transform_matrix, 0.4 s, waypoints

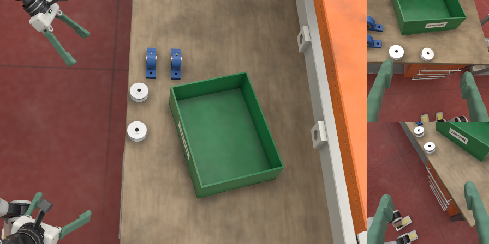R 420 -71 374, 25 63 -73, 94 -34 2, 124. L 410 440 364, 62 -29 -73, -20 -96 21, 118. Camera 639 -372 1521, 8 44 -90, 100 -1 8
right matrix: 0.237 0.939 0.249 0.420 0.693 -0.343 0.635 -0.071 0.681 0.022 -0.732 0.374; gripper: 0.124
left matrix: 0.759 -0.202 0.619 0.410 -0.018 -0.956 -0.291 0.440 0.651 0.210 -0.730 0.364; gripper: 0.118

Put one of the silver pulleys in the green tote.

right matrix: 0.237 0.939 0.248 0.420 0.692 -0.342 0.635 -0.072 0.682 0.021 -0.731 0.374
left matrix: 0.848 -0.013 0.529 0.492 0.147 -0.954 -0.260 0.375 0.509 0.298 -0.808 0.239; gripper: 0.114
